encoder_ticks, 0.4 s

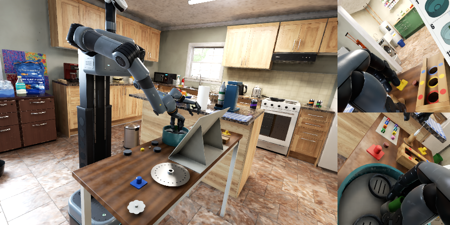R joints 82 8 -125 72 18 -5 84, 463 199 85, 1 2 -100, 28 96 2, 19, tips 16 28 123, 25 64 125, 6 63 125, -14 42 57. L joints -26 33 -3 108 -23 -32 59, 475 458 156, 37 21 -90, -85 -32 -42, 29, tips 17 -24 124, 26 -70 125, 6 -69 124, -13 -40 66. Torso joints 815. Camera 955 -721 451, -51 83 -24, 84 54 9
2985,2134,630,2872,2249,1989,3005,19,16,28,123,25,64,125,6,63,125,-14,42,57,1753,2420,2016,3276,1786,1689,2717,29,17,-24,124,26,-70,125,6,-69,124,-13,-40,66,815

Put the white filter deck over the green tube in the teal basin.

3007,2148,631,2902,2254,1983,3012,29,16,22,123,26,71,125,6,70,125,-14,41,59,1753,2420,2017,3276,1786,1689,2717,30,17,-23,124,26,-70,125,6,-69,124,-13,-40,67,816
